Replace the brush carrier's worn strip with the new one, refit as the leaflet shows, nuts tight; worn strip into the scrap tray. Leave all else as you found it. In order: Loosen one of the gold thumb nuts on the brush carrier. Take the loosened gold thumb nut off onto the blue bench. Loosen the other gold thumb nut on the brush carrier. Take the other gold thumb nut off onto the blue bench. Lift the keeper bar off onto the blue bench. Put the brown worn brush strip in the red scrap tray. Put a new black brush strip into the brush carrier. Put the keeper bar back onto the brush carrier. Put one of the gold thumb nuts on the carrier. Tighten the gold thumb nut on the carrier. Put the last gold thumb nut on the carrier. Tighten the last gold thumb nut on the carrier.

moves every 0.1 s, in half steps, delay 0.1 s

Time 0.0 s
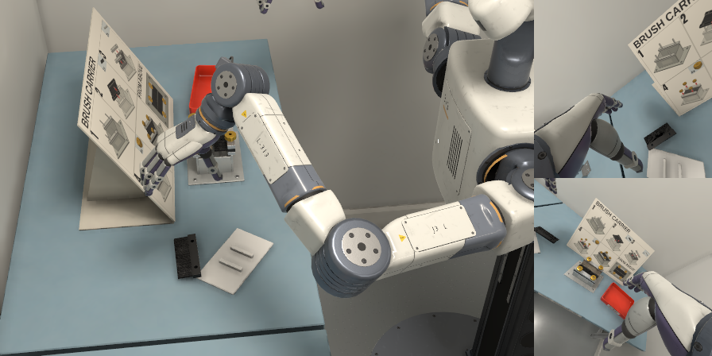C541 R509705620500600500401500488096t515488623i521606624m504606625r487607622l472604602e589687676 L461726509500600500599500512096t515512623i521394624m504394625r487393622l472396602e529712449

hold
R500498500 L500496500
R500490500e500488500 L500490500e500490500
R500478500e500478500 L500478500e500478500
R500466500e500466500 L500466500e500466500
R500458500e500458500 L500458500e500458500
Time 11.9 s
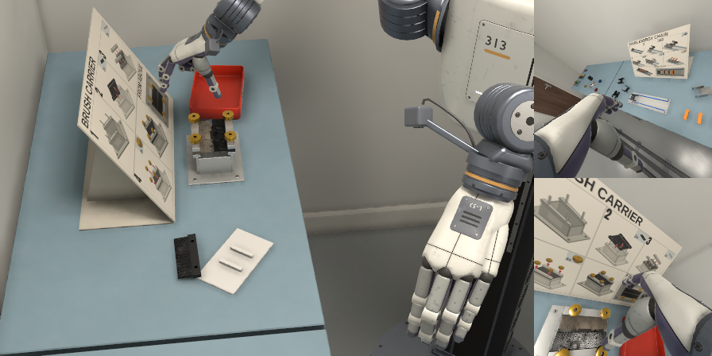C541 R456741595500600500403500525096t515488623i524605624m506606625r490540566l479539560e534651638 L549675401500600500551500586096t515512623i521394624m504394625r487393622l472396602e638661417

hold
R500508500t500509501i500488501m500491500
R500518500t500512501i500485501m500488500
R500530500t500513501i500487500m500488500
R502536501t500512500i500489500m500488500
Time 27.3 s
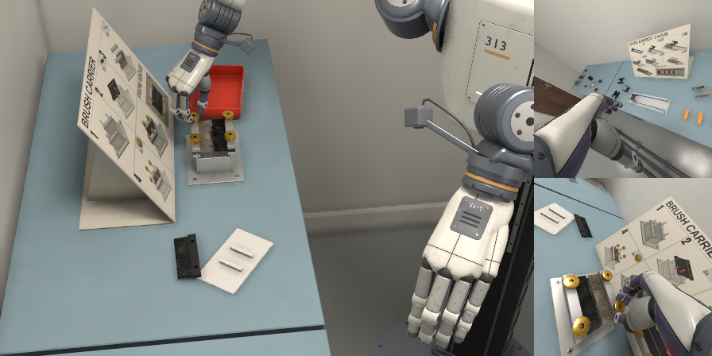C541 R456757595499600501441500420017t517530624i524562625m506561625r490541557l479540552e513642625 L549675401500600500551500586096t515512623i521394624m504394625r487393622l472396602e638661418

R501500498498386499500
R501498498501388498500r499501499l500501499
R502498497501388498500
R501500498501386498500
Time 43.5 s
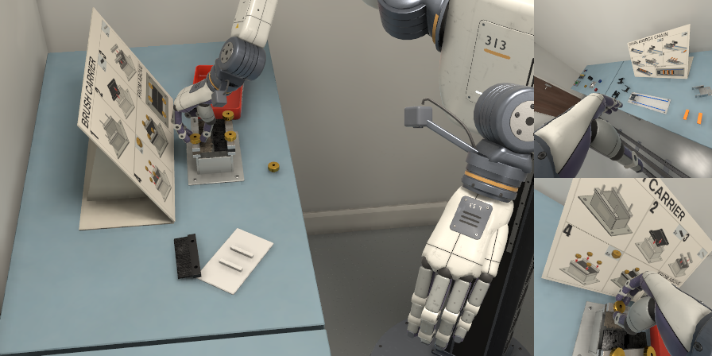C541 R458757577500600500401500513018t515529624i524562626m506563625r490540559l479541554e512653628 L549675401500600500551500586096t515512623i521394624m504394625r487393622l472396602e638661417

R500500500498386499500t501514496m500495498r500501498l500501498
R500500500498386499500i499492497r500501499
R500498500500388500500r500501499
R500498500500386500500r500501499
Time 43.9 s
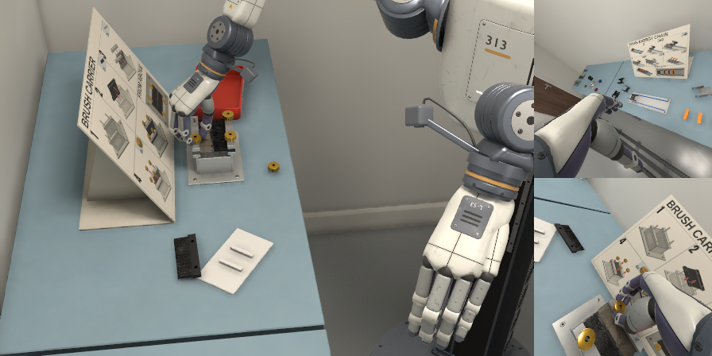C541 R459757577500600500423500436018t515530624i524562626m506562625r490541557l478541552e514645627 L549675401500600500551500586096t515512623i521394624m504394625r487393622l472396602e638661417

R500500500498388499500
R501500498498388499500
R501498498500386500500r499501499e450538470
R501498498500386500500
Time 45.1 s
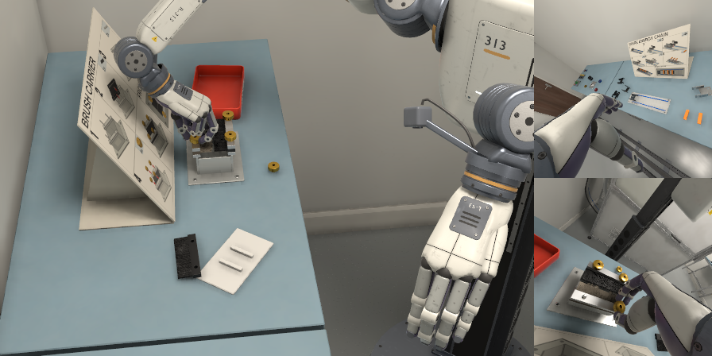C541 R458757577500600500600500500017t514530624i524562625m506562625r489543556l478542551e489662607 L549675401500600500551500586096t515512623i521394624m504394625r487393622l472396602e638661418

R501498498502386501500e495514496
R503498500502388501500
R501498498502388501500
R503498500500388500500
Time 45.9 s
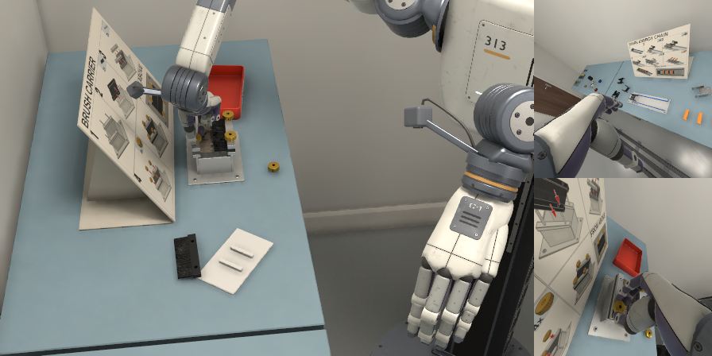C541 R459757577500600500506500600019t515529624i524563626m506563625r489543556l478542551e490661608 L549675401500600500551500586096t515512623i521394624m504394625r487393622l472396602e638661418

R500502500500548500500t499495500i500507500m500506500r500499502l500499502
R500502500500584500500t500495500i500506500r500498506l500500503
R498502499500604500500t500498500i500503500r500499505l500499503
R498500499500614500500r500499503l501497504
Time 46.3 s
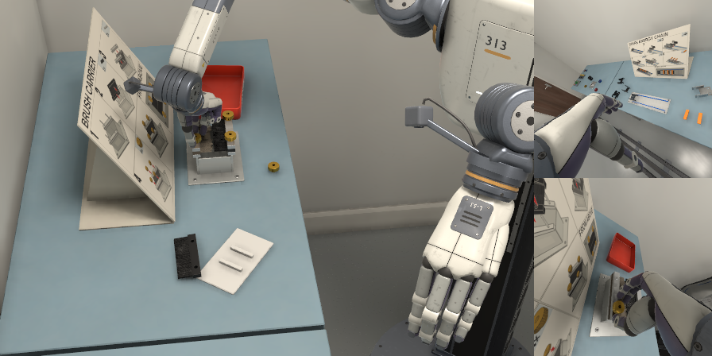C541 R459757577500600500534500594030t514524624i524569626m506568625r490541558l478541553e488663607 L549675401500600500551500586096t515512623i521394624m504394625r487393622l472396602e638661418

R500500500500614500500r500500502l501498504
R502498501500614500500m501501500
R502500501500612500500r500500502
R499500502498612499500r500500502l501500502e516490522
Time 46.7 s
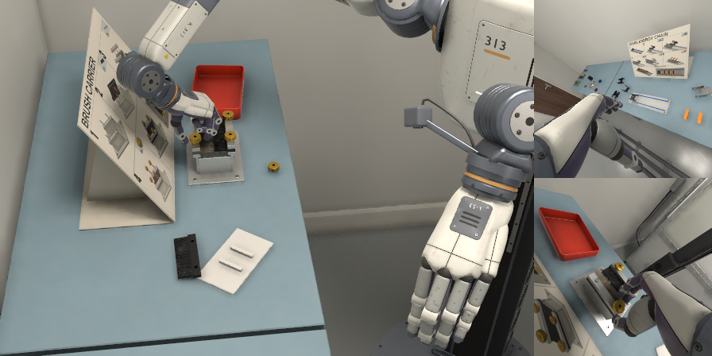C541 R459757577500600501587500549031t515523624i524570626m506569625r490541562l478539557e487664606 L549675401500600500551500586096t515512623i521394624m504394625r487393622l472396602e638661418

R499500502497612500500
R500500500499612502500r500500502
R502500504500612500500r500500502l500500501
R502500501499614502500
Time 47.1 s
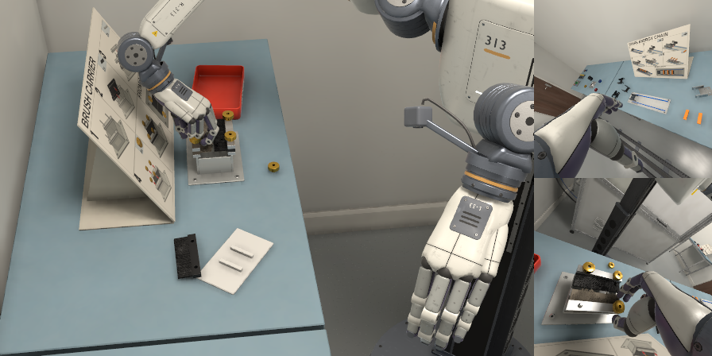C541 R458757577500600501592500460032t515523624i524570626m507570625r490541564l479539559e491661611 L549675401500600500551500586096t515512623i521394624m504394625r487393622l472396602e638661417

R502500501499612502500
R502500501499612502500e554462545
R502500501499612502500
R502500501499614502500
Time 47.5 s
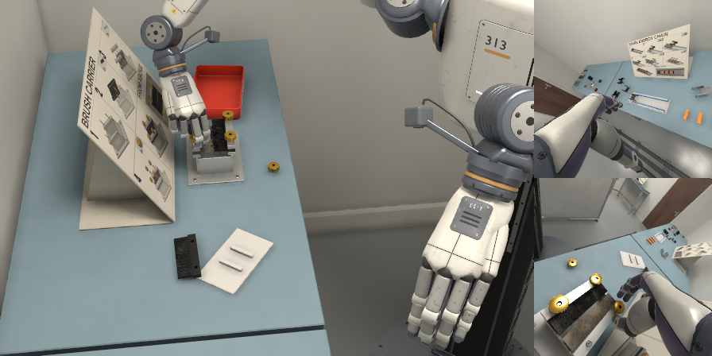C541 R458757577501600501534500406032t515523624i524570626m507570625r490541566l479539560e500652618 L549675401500600500551500586096t515512623i521394624m504394625r487393622l472396602e638661418

R503498502499614502500
R504500501500614500500
R504500501500612500500
R503500500502614501500
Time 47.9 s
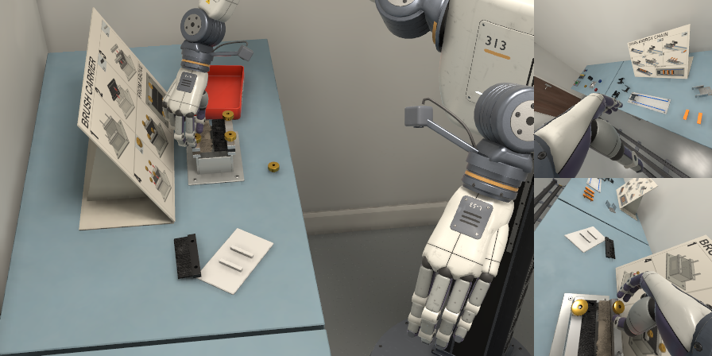C541 R458757577501600499454500411032t515523624i524570626m507570625r490541566l479539560e510645625 L549675401500600500551500586096t515512623i521394624m504394625r487393622l472396602e638661418

R503500500502614501500e528518526
R503500500502612501500
R501500498502612501500t500510500i500494500m500495500e488544506
R502500497502610501500
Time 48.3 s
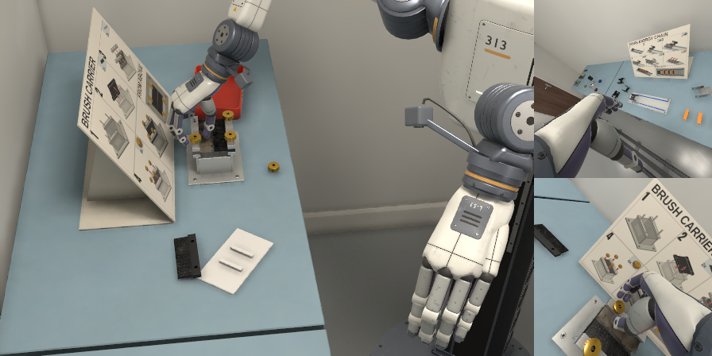C541 R458757577500600499403500474032t515523624i524570626m507570625r490541566l479539560e516648629 L549675401500600500551500586096t515512623i521394624m504394625r487393622l472396602e638661417

R502500497502594501500t500504500i500494500m500495500
R502500497503568500500t501498500i500495500m500495500
R501500498503538500500t501502499i499498499m500499499
R501500498503516500500t502508499i499496499m499498499r500500499l500500499
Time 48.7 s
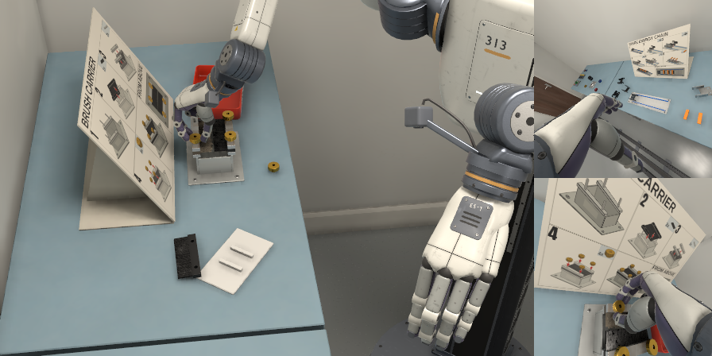C541 R459757577500600499408500539021t514528624i524564626m507564625r490541566l479539560e509657627 L549675401500600500551500586096t515512623i521394624m504394625r487393622l472396602e638661417

Rt501510498m499498498r500500497l501500497
Rt501510498i499495499m499496499
Ri499494498r500500497l501501497
R499500502500490500500r500500497l501501497
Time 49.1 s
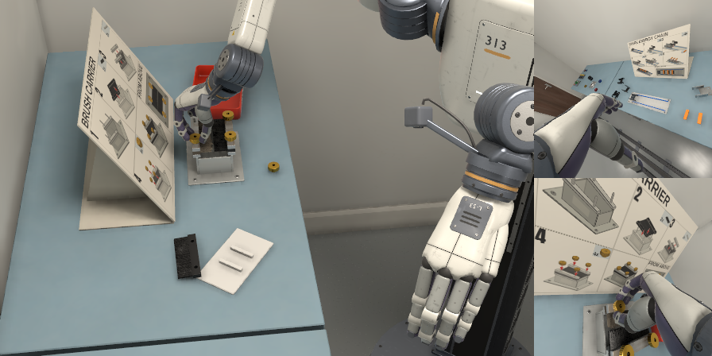C541 R459757577500600500411500546019t515530624i524564626m506564625r490541564l479539558e507658626 L549675401500600500551500586096t515512623i521394624m504394625r487393622l472396602e638661417

R499500502500476500500
R499500502500450500500r500500497l500500498
R500500500498418499500t500511497r500501497l500500498
R500500500498396499500t500512496i499494498m501496498l500500498
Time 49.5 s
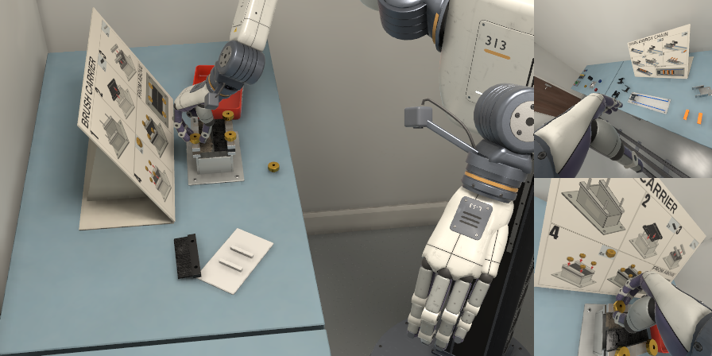C541 R459757577500600500404500529018t515530624i524562625m506563625r490541560l479540555e510655627 L549675401500600500551500586096t515512623i521394624m504394625r487393622l472396602e638661417

R500500500499386502500t500514496i499493498r500501497l500501498
R498500499499384502500
R498498499499384502500t499513496r500501498l500501499
R498498499498384499500l500501499
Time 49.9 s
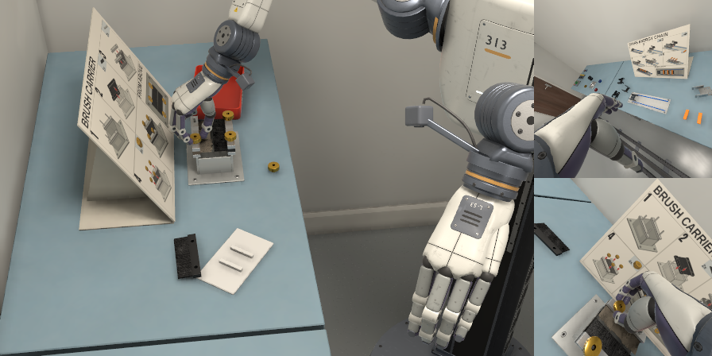C541 R459757577500600500411500454017t515530624i524562625m506563624r490542557l478540552e515646628 L549675401500600500551500586096t515512623i521394624m504394625r487393622l472396602e638661417

R498500499498386499500
R498500499500384500500
R500498497500386500500e453530473
R500498497498386499500
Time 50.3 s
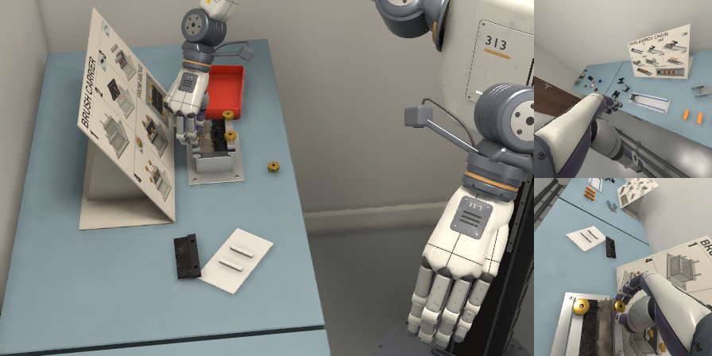C541 R459757577500600500474500403017t515530624i524562625m507563625r490542556l478541551e508646623 L549675401500600500551500586096t515512623i521394624m504394625r487393622l472396602e638661417

R500500497498384499500
R500500497500386500500
R500498497501386498500
R501498498501386498500
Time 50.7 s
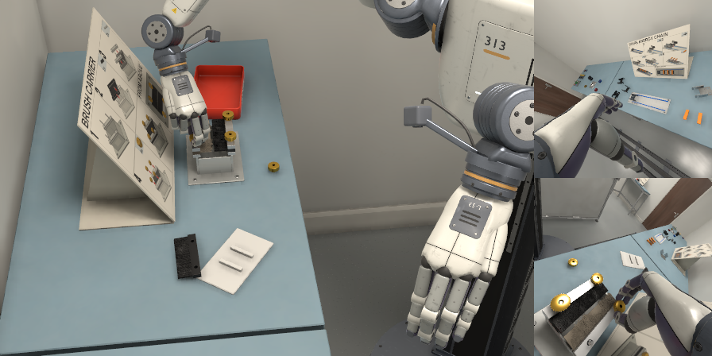C541 R458757577500600500544500410017t514531624i524562625m507563625r490542556l478541551e497654616 L549675401500600500551500586096t515512623i521394624m504394625r487393622l472396602e638661418

R501500498501384498500
R502500497500384500500
R502498497500386500500
R501498498503384500500
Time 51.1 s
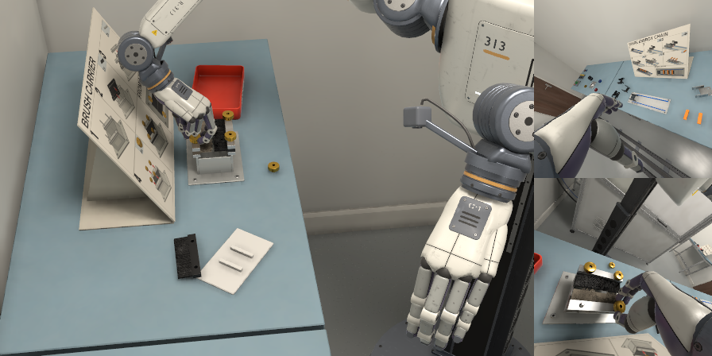C541 R458757577500600500598500480017t514530624i524562625m507563625r490542556l478541551e490661609 L548675401500600500551500586096t515512623i521394624m504394625r487393622l472396602e638661418

R501500498503384500500
R501498498500386500500e495512496
R503498500500388500500
R503498500502386501500
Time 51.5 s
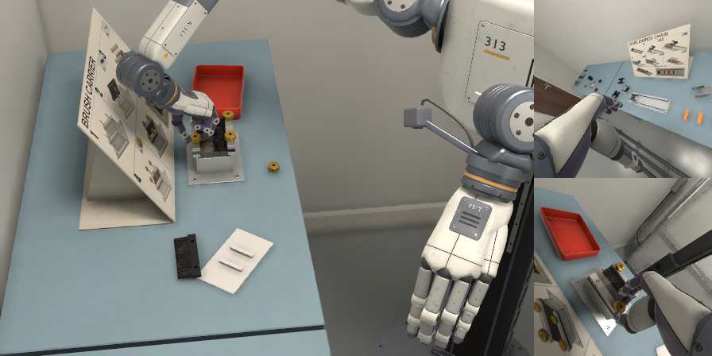C541 R458757577500600500587500549017t514530624i524562625m507563624r490542556l478541551e487664606 L549675401500600500551500586096t515512623i521394624m504394625r487393622l472396602e638661418

R503498500502386501500
R501498498500400500500t501507498i499497499m500498499
R503498500500430500500t500501500i500501500m500501500
Rt500498500i500502500m500502500
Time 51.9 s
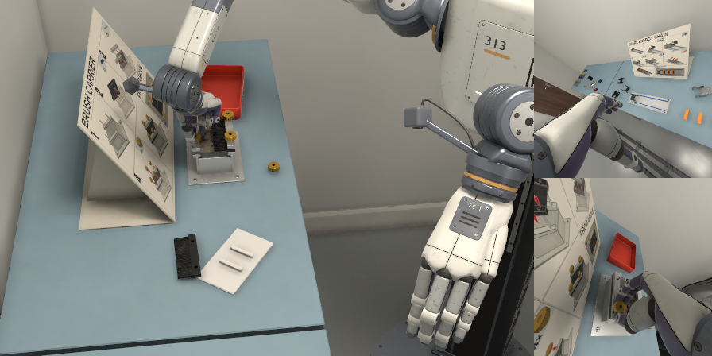C541 R458757577500600500524500597017t514530624i524562625m507563624r490542556l478541551e489661608 L549675401500600500551500586096t515512623i521394624m504394625r487393622l472396602e638661417

R500500500500506500500t499496500i500504500m500504500
R500502500500546500500t499495500i500506500m500506500r500499502l500499501
R498502499500584500500t500495500i500506500m500504501r500497503l501497503
R498500499500606500500t501498500m500503501r500499506l501498505
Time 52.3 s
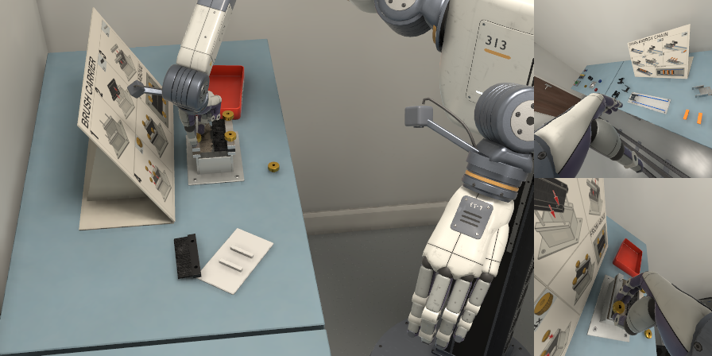C541 R459757577500600500510500599024t514526624i524565625m507566624r490542556l478541551e489661608 L549675401500600500551500586096t515512623i521394624m504394625r487393622l472396602e638661418

R498500499500612500500r500499504l501499503
R501500498500614500500r500500503l500500502
R502500501498614499500r500500502l500501503
R502500501498612499500r500500502e509498514
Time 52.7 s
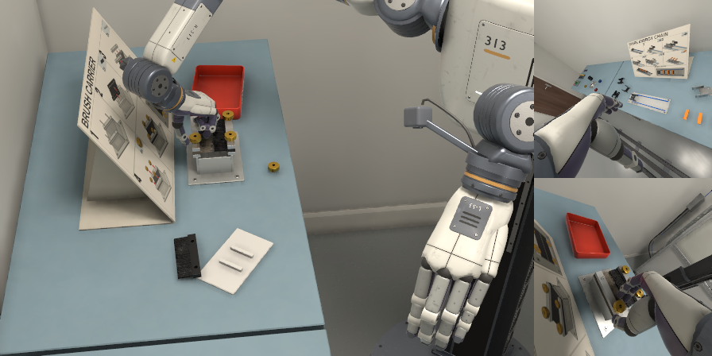C541 R459757577499600501582500557031t515524624i524570625m507570625r490540562l479539555e487664605 L549675401500600500551500586096t515512623i521394624m504394625r487393622l472396602e638661417

R499500502500612500500r500500502
R500500500500612500500r500500502l500500502
R500500503500614500500r500500502
R500500503499612502500r500500502
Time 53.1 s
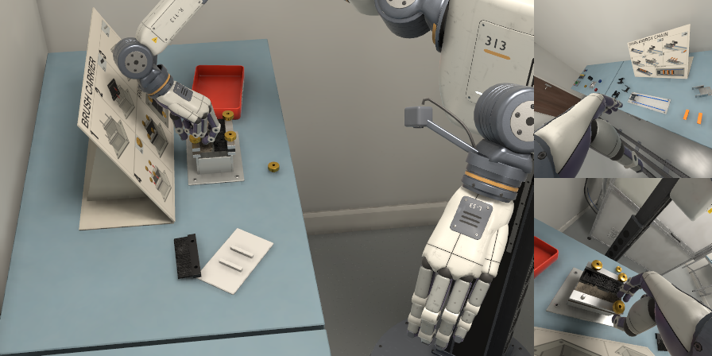C541 R459757577500600501598500479031t515524624i524570625m507570625r490540564l478540558e490662609 L549675401500600500551500586096t515512623i521394624m504394625r487393622l472396602e638661418

R502498501499612502500
R502498501499612502500l501499500e546458542
R502500501499612502500
R502500501499614502500
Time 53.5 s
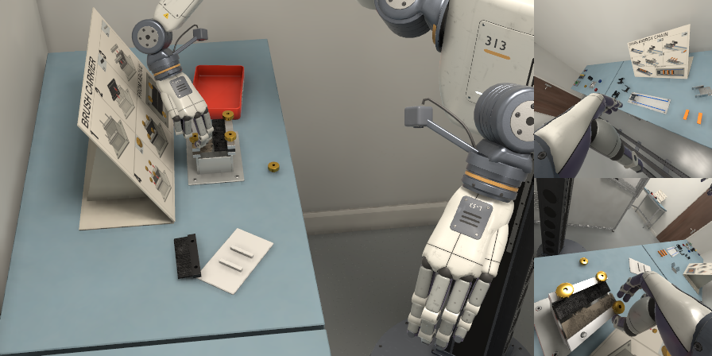C541 R458757577501600501553500415031t515524624i524570625m507570625r490540566l478539560e497654616 L549675401500600500551500586096t515512623i521394624m504394625r487393622l472396602e638661417

R502500501499614502500
R503500500499614502500
R503500500499612502500
R504500501502612501500
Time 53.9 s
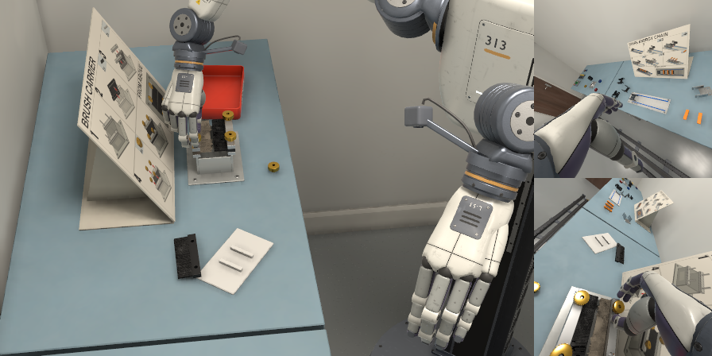C541 R458757577501600500473500404031t515524624i524570625m507570625r490540566l479539559e507646623 L549675401500600500551500586096t515512623i521394624m504394625r487393622l472396602e638661417

R503500500502612501500
R503500500502614501500e530522527
R503500500502612501500
R503500500502612501500t500505500i500490500m500495500
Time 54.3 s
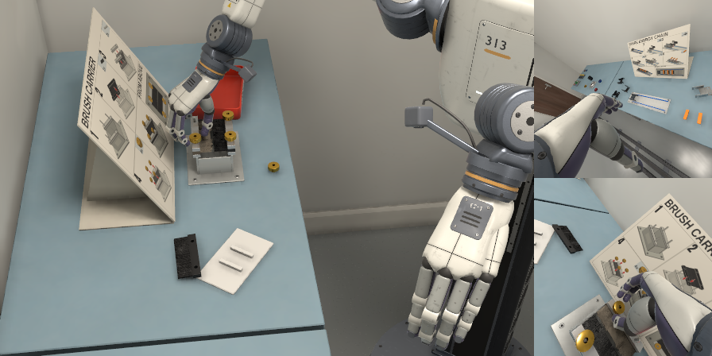C541 R458757577501600499411500454031t515524624i524570625m507570625r490540566l479539559e515646628 L549675401500600500551500586096t515512623i521394624m504394625r487393622l472396602e638661417

R502500497500612500500
R502500497502594501500i500495500m500495500
R502498497503568500500t500504500i499499500m500495500
R501498498503538500500t501503499i499497499m500499499
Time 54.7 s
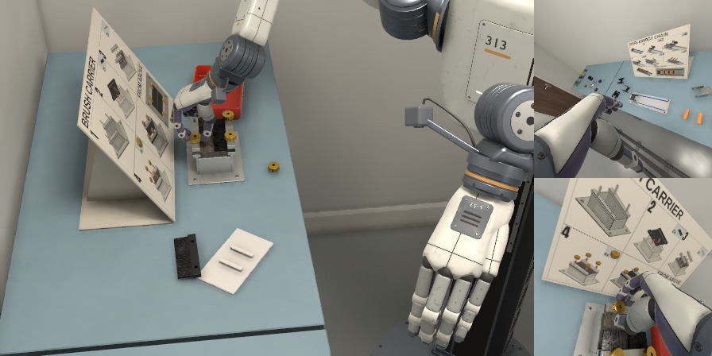C541 R458757577500600498403500523022t515527624i524563626m507566625r490540566l479539559e511656628 L549675401500600500551500586096t515512623i521394624m504394625r487393622l472396602e638661418

Rt501508498i499494498m499497498r500501498l500501498
Rt501512496i499491497m499495497r500500497l500500497
R501500498500500500500t501511497i499493498l501500497
Rt501508498m500497500r500500497l501500497
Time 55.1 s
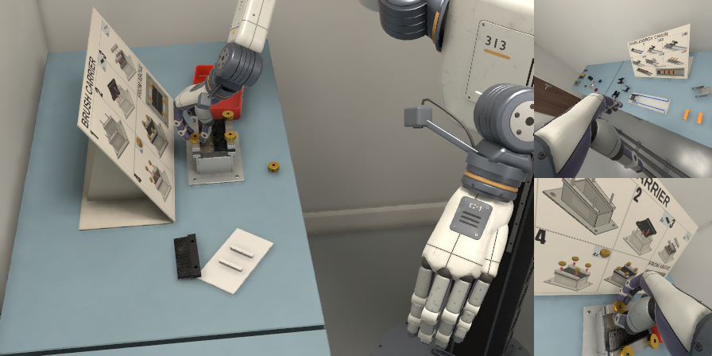C541 R459757577500600500411500545018t515529624i524562625m506563624r490540564l479539558e508658627 L549675401500600500551500586096t515512623i521394624m504394625r487393622l472396602e638661417

Rr500500497
R500500500500490500500l500500498
R500500500501476498500r500500497l500500498
R500500500501450498500
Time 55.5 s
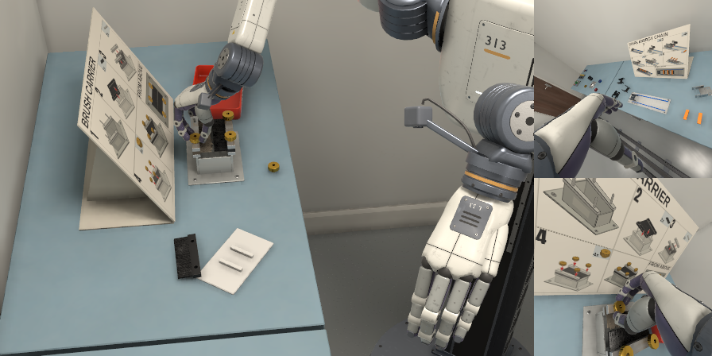C541 R459757577500600500411500545018t515529624i524562625m506562625r491540561l479539555e508658627 L549675401500600500551500586096t515512623i521394624m504394625r487393622l472396602e638661418

R500500500500418500500t500508498m500498499r500501497l500501498
R501500498499394502500
R501500498499388502500t501510498m500498499l500501498
R500500500500386500500t501512497i499493498m500497499r499501498
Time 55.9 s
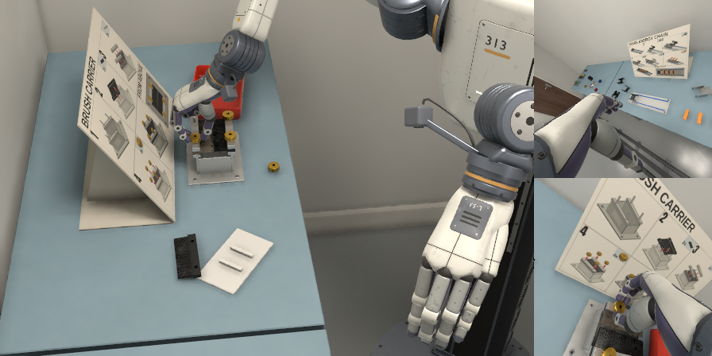C541 R458757577500600500400500503018t515529624i524562625m506562625r491540558l479540553e515651629 L549675401500600500551500586096t515512623i521394624m504394625r487393622l472396602e638661417

R500500500500386500500t501513497i499492498m500496499l500501499
R500500500498386499500r499501499
R500500500498386499500m500496498r500502499
R498500499498388499500l500501500e456520475
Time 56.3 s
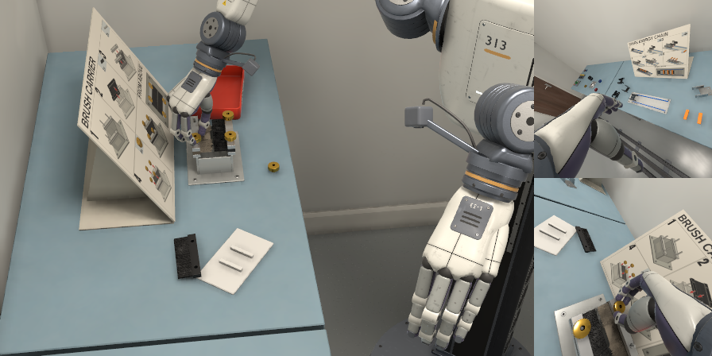C541 R459757577499600501430500428017t515530624i524562625m506562625r490541556l478541551e512644626 L549675401500600500551500586096t515512623i521394624m504394625r487393622l472396602e638661417

R501500498498386499500
R501500498500386500500
R500500497500388500500
R500500497501388498500
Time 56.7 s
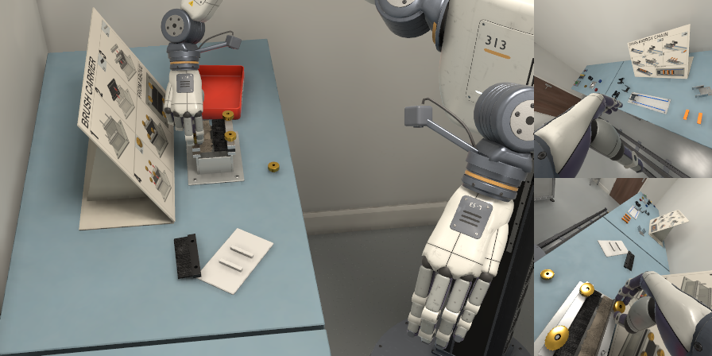C541 R459757577499600500515500401017t514530624i524561626m506562624r490543556l478542551e503649620 L549675401500600500551500586096t515512623i521394624m504394625r487393622l472396602e638661417

R501500498501386498500e453548463
R501500498501388498500
R501500498501386498500
R501500498501386498500
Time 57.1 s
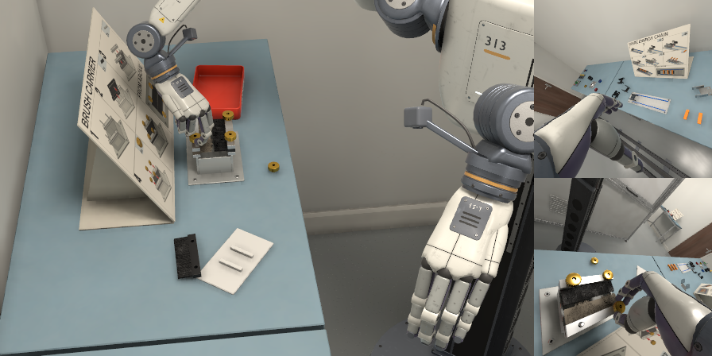C541 R459757577499600500576500435017t514530624i524561625m506562624r490543556l478542551e493658612 L549676401500600500551500586096t515512623i521394624m504394625r487393622l472396602e638662418

R501500498501386498500
R501500498500388500500
R501500498500386500500
R501500498502386501500
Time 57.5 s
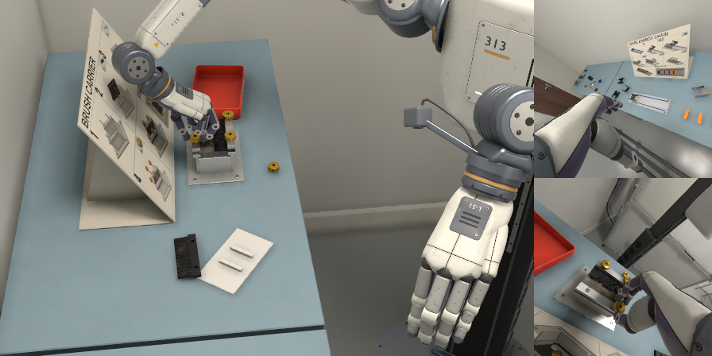C541 R459757577500600500599500511017t514530624i524561625m506562624r490543556l478542551e488663607 L549675401500600500551500586096t515512623i521394624m504394625r487393622l472396602e638661418

R501500498502386501500
R501500498500388500500t503513496i498492497m500497499
R501500498500388500500e511490516
R501500498500402500500t501507499i499496499m500498500
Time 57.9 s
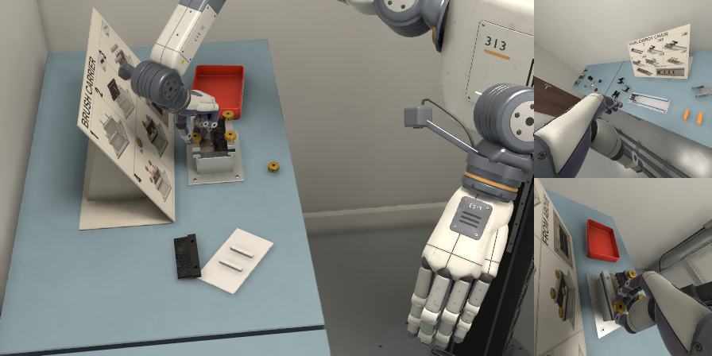C541 R458757577500600500560500580017t514530624i524561625m506562624r490543556l478542551e488663606 L549675401500600500551500586096t515512623i521394624m504394625r487393622l472396602e638661418

R501500498500432500500t499500500i501500500m500500499
Rt499497500i500501500m500502500
R500500500500508500500t499496500i500504500m500504500
R498500499500548500500t499494500i499508500m500507501r500499502l500499501
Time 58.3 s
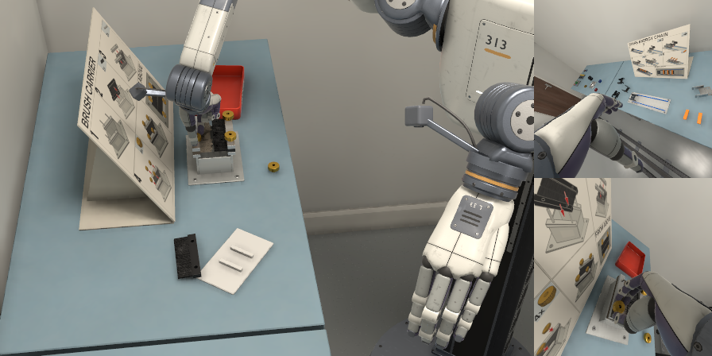C541 R459757577500600500503500600020t515528625i525563626m506563624r490543556l478542551e490660608 L549675401500600500551500586096t515512623i521394624m504394625r487393622l472396602e638661417

R498500499500584500500m500505501r500497503l501498505
R500502500500606500500t500498500r500498506l500499503
R500502500500612500500i500501500m500501500r500499504l501498506
R500500500500614500500t501501500
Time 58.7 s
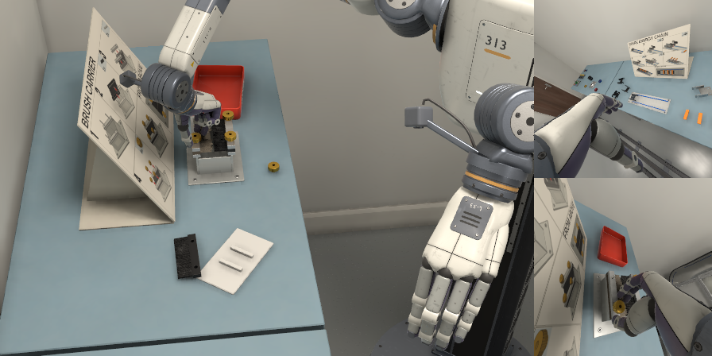C541 R459757577500600500552500586032t514523624i524570626m506569625r490541559l478540554e488663606 L549675401500600500551500586096t515512623i521394624m504394625r487393622l472396602e638661418

R500498500500614500500r500500502
R502500501500614500500r500500502l500500502
R500500503500612500500r500500502
R500500503499614502500r500500502e519476524
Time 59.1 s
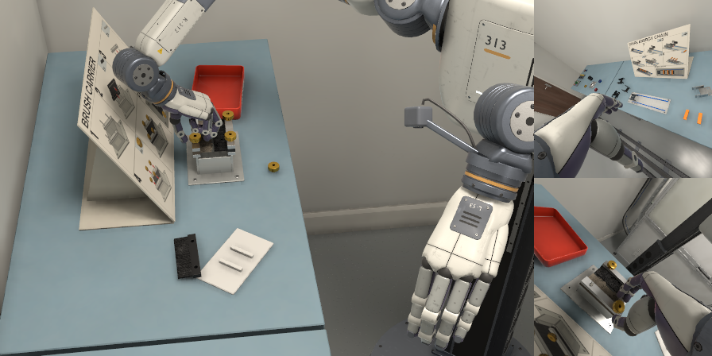C541 R459757577500600501598500520031t515524624i524570626m506569625r490541563l479539558e488663606 L549675401500600500551500586096t515512623i521394624m504394625r487393622l472396602e638661417

R500500500499612502500r500500502
R500498500497612500500r500500502
R500498503497612500500e540462540
R500500503499612502500
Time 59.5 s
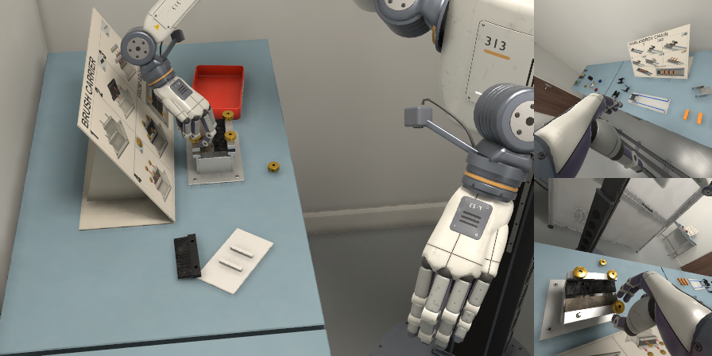C541 R458757577500600501587500451031t515524624i524570626m506569625r490540565l478539559e492657611 L549675401500600500551500586096t515512623i521394624m504394625r487393622l472396602e638662418

R502500501499614502500
R503500502500612500500
R503500502500614500500e558464540
R503500500499614502500
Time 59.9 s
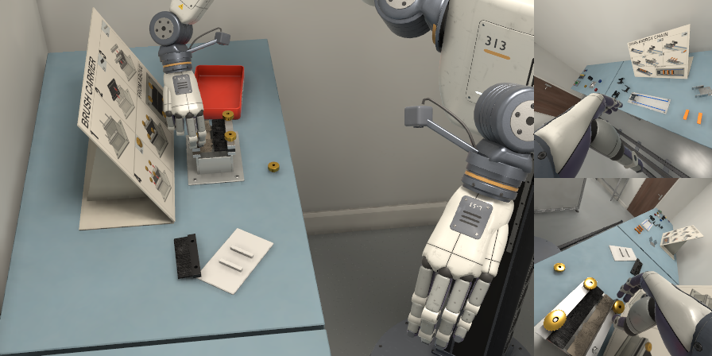C541 R458757577501600500514500401031t515524624i524570626m506569625r490541566l478539559e502649619 L549675401500600500551500586096t515512623i521394624m504394625r487393622l472396602e638661418

R503500500500614503500
R504500501502612501500
R503500500502614501500
R503500500502612501500
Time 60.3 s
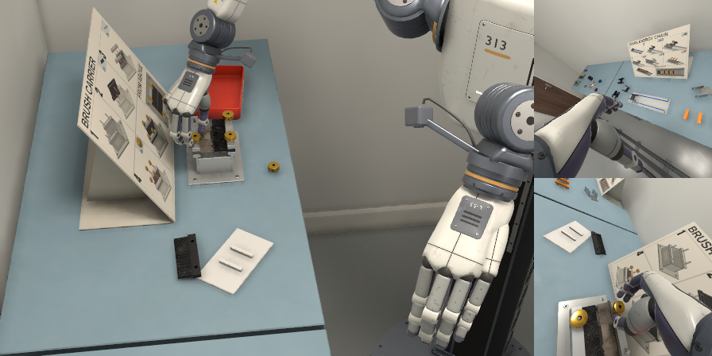C541 R458757577500600500445500416031t515524624i524570626m506569625r490541566l478539559e512644625 L549675401500600500551500586096t515512623i521394624m504394625r487393622l472396602e638661418

R503500500502612501500e513538519
R503500500502612501500t500505500i500494500m500495500
R503500500502614501500
R504500498502598501500t500505500i500493500
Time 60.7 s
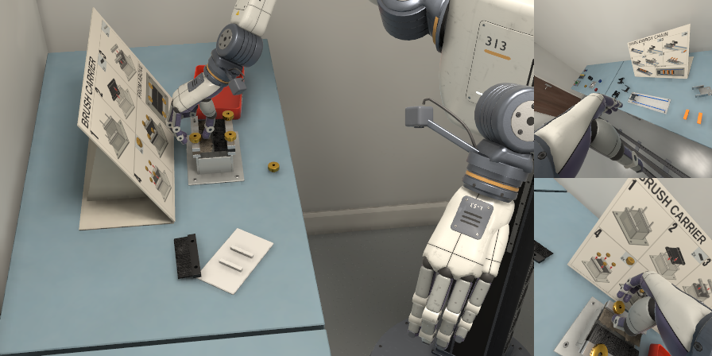C541 R458757577500600499400500492030t515524624i524569626m506569625r490541566l478539559e515651629 L549675401500600500551500586096t515512623i521394624m504394625r487393622l472396602e638662418

R502500497503568500500t500501500i500494500m500495500
R502500497503538500500t500501500i500498500m501500500
R501498498t501506498i499497498m500498499r500500499
Rt502512497i499495498m500497498r500500497l501500497
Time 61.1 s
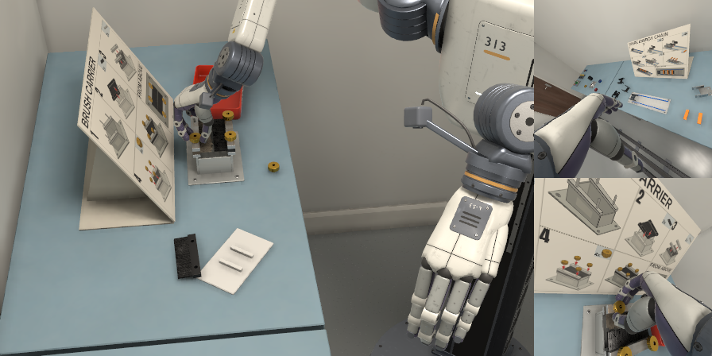C541 R458757577500600500409500542021t515527625i524563626m506563625r490541566l478539559e508658627 L549675401500600500551500586096t515512623i521394624m504394625r487393622l472396602e638662418

R501500498500500500500t502514496i499493498m499494498
Rt501508498i499495499m500497499r500500497
Rt500508498i499494498m500496499r500500497l501500498
R500498500500490500500l501500498
